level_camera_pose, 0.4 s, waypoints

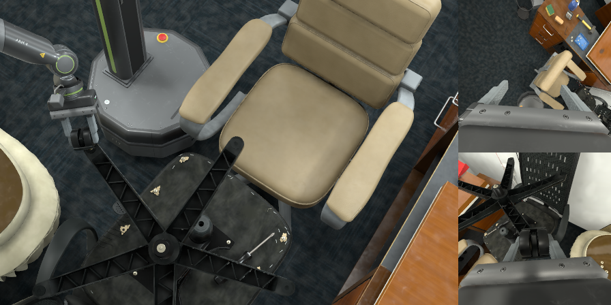R -291 1416 608, 18 76 -63, -98 15 -10, 49. L 515 1048 1523, 23 94 -23, -2 -23 -97, 110. Camera 2478, 5 92 38, 100 -5 0
R427854402518576437402515490049 L629762631523594477498477403110

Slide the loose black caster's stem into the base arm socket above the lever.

R428855400518575437402515490039 L629762631524594477498477403110
